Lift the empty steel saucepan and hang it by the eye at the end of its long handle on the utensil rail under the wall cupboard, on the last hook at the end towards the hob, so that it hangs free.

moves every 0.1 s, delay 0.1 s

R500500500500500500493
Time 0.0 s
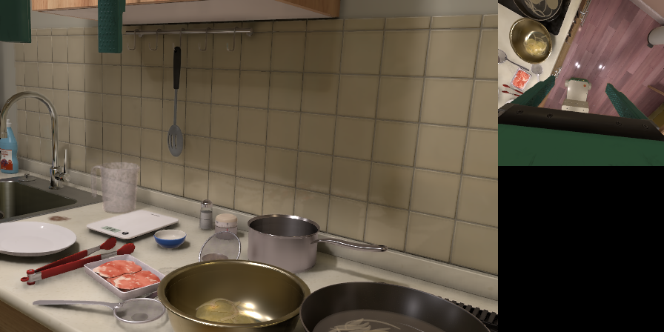C511 R455499362500600500473500404128e392468300

R501501508501500500500
R503502519503500501486
R506504534506501501500
R509505547509502501486
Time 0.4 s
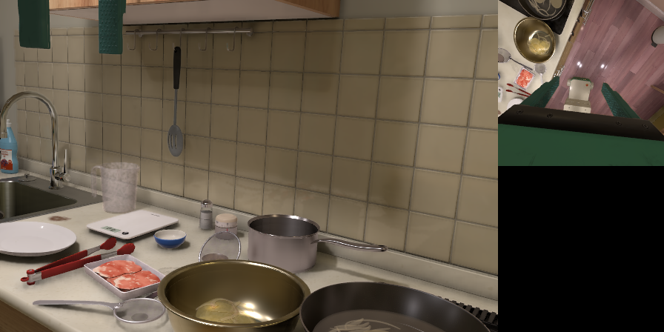C511 R456500367499600503472503404107e394468302

R510506555510501501500e525503515
R510506556510501501485e526503516
R510506556510501501500e526505516
R511506556510502501486e527507517
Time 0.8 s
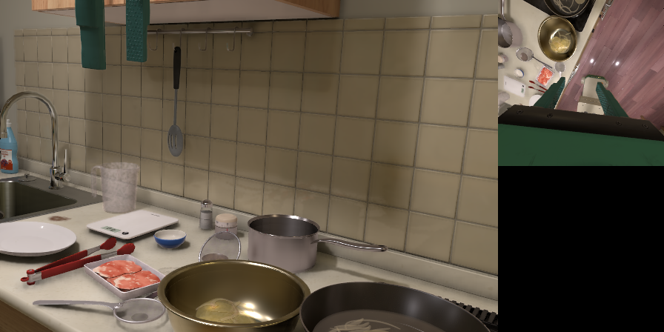C511 R459502391497599517470515406078e405469308

R510506556511502502500e527508518
R510506557511501501486
R511505556511501501500
R510505556511502501488
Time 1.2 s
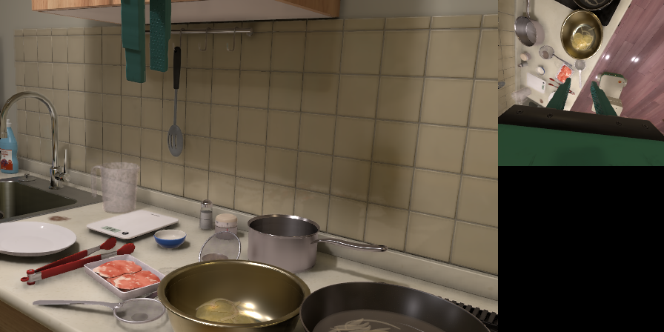C511 R463505416495595531468528410050e416472317

R511505556511502501500
R511505557510501501500e523510522
R511506556511501501500e522510523
R510505556511502501500
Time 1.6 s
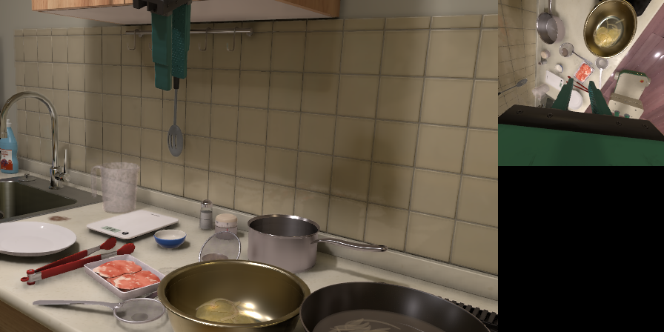C511 R467507440493589545465540415038e428477327

R511505556511502501500
R511504556510502501500
R511505555510502501500
R511504556511502500500
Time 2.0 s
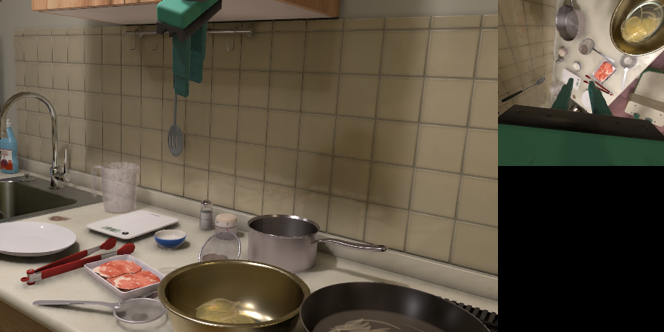C511 R471509465492581558461551423038e437482339

R511504550510502500500
R509504543509501500500
R507502533507501500500
R505502524505501500500
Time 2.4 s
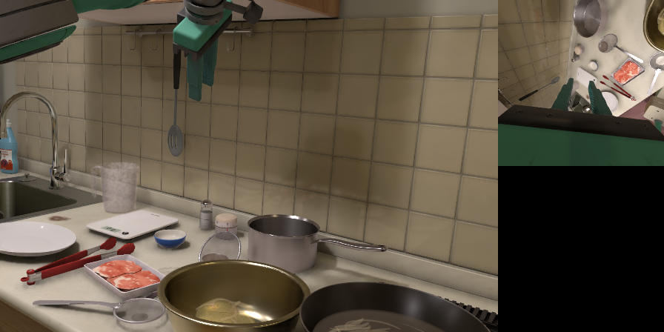C511 R474511486492573568460560431038e444489351

R503501514503501500500
hold
hold
hold
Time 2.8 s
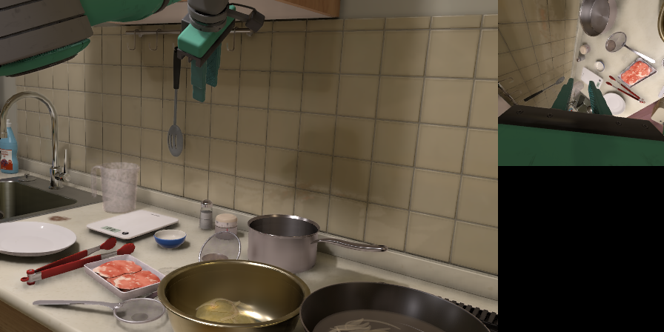C511 R475512491493570571459562434038e446491355

R500500500
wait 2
R501501501
R504509505499502501500e500497504
R508519510498505502500
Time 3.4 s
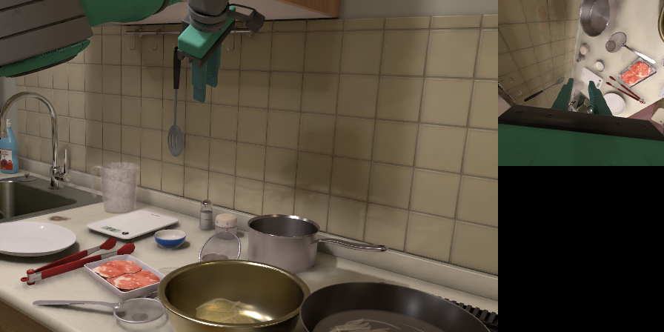C511 R476512491493570571458562434038e446491355

R512529517496509504500
R516537522495512505500
R517540525494513505500
R518540525494514505500
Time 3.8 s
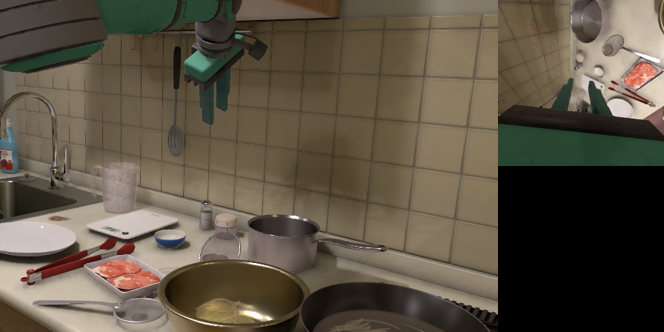C511 R481526499498575566445555437038e448490362

R518540526494515505500
R519539525494515505500
R518538525494515505500
R518536524493516505500
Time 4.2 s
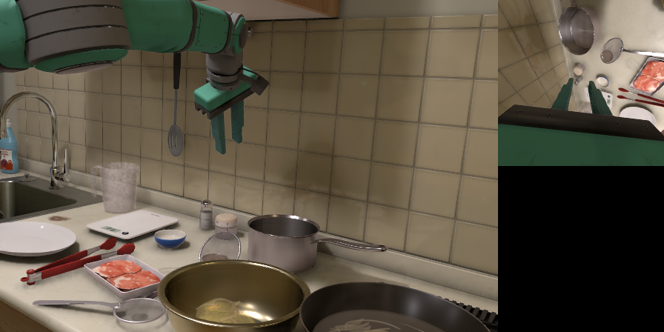C511 R489544511505581559428544446038e451491376

R517533523493516505500
R515531522494515505500
R514529520494515505500
R513527519493516505500
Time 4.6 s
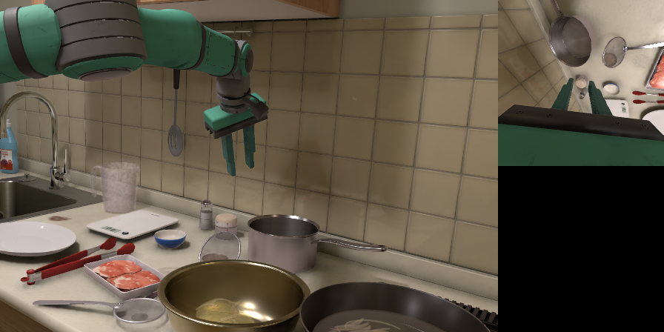C511 R495558521510587548414532460038e451492395

R512526517493516506500
R511524515494515506500
R510523513494515505500
R509521511493515505500
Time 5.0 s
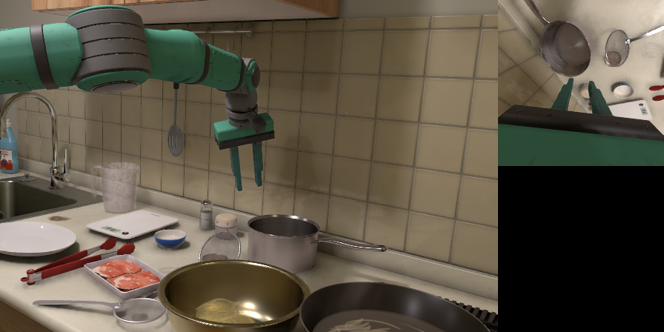C511 R500570528511592537405520478038e449497414

R507519509493515505500
R505517506493515505500
R503514503494513504500
R501511501495510503500
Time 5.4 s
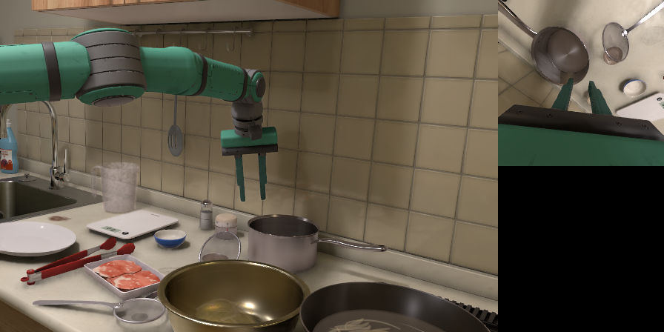C511 R503578532511596524401511499038e443503431

R501508500497508503500
R500505501498506502500
hold
R500501500499501500500
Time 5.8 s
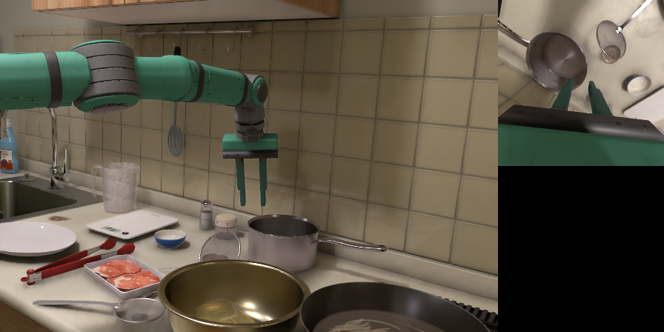C511 R503581532509598519401508509038e439506440

R500500499
hold
hold
hold
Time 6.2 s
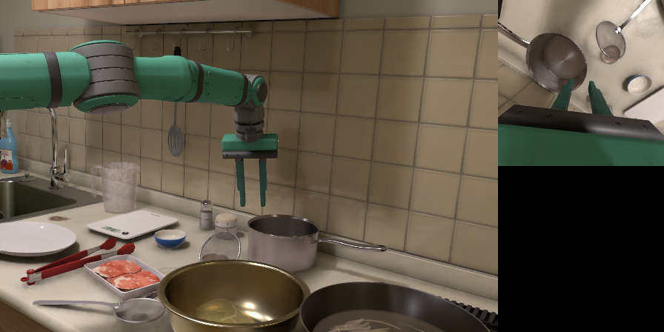C511 R503581532509598518401508510038e439507441

R500508501
R500517501500501499500
R500528501
R501533500500501499500
R500538501
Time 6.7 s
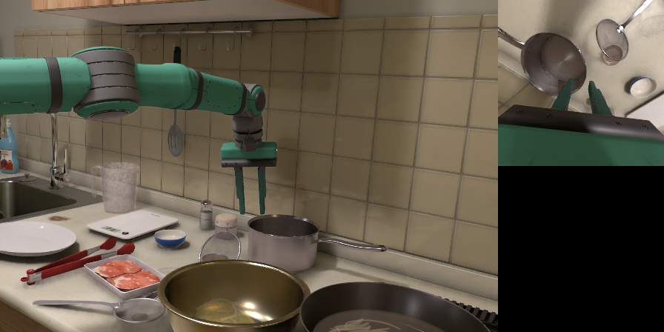C511 R503588532510598518401508511038e439510441

R500536500500500499500
R500530500
R501521499
R500511500
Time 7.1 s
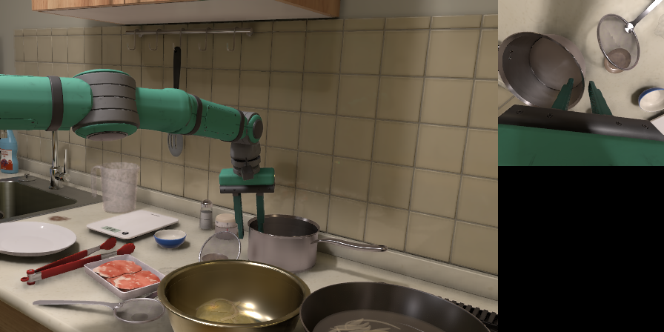C511 R503603532511598518401509511038e439518442

hold
hold
R501500499500500500462
hold
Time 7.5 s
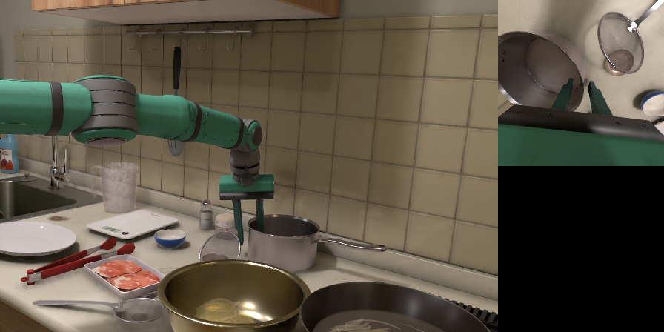C511 R503606532511598518401510511038e439520442

R500500500
hold
hold
hold
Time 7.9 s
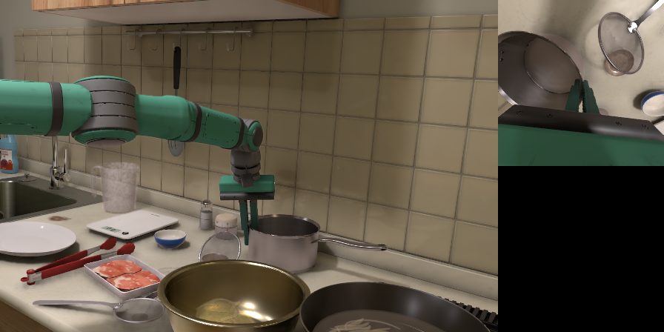C511 R503606532511598518401509511007e438520443

R500491500
R500481500
R500468498
R498460496
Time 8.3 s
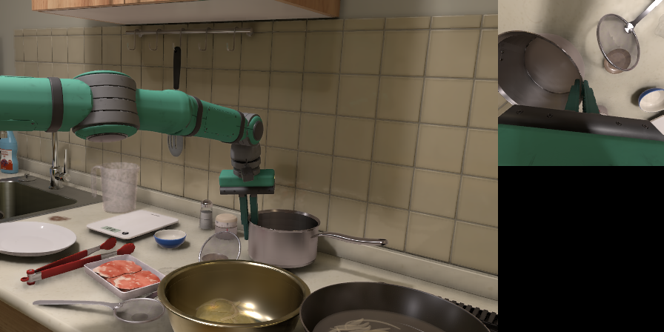C511 R503601532511598518401509511007e439518442

R496458493
R495460492
R495468493
R496477495e502481491
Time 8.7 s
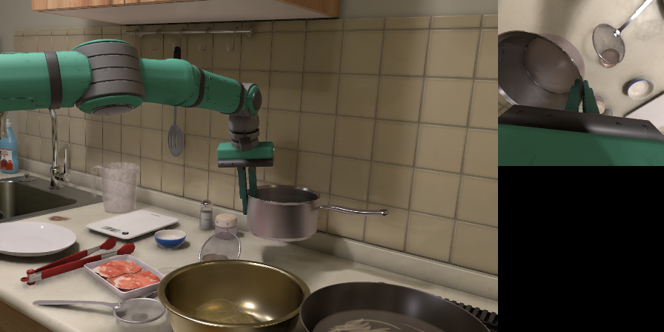C511 R501584529511598518401509511007e442507435

R498488497e500488496
hold
hold
hold
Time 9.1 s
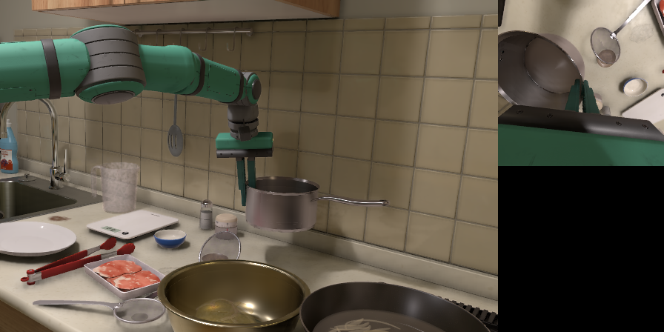C511 R500580528510598518401509511007e443502433

R492494496500497498500
R482489491500493497500
R471484484500489497500
R463482479500486497500
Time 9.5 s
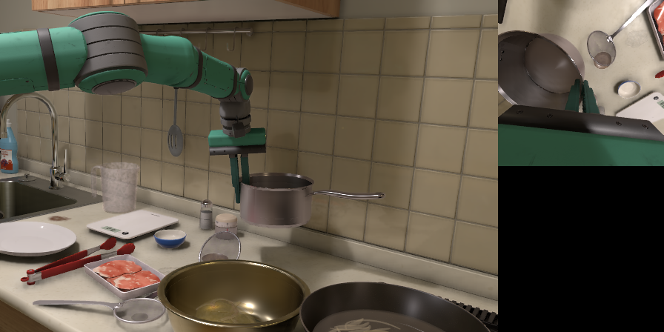C511 R495577525512597519401511504007e444498427

R461479475500484497500
R462479474500483497500
R464479474500483497500
R465480473499483497500e500485461
